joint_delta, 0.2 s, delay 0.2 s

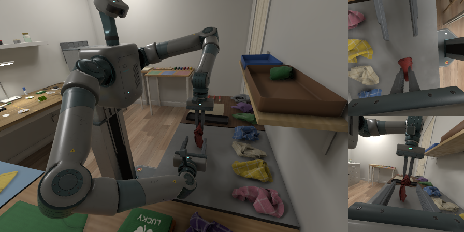R joints 46 59 -80 100 -7 49 -122, 488 -134 912, 0 100 0, 100 0 0, 73. L joints 105 10 -118 111 -85 62 7, 490 -17 906, 0 0 -100, -100 0 0, 13. Torso joints 717. Camera 591 -769 1377, -27 85 -46, 96 28 -5

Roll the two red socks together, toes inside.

R510444482522495422501491 L501500501500502501499498 T498
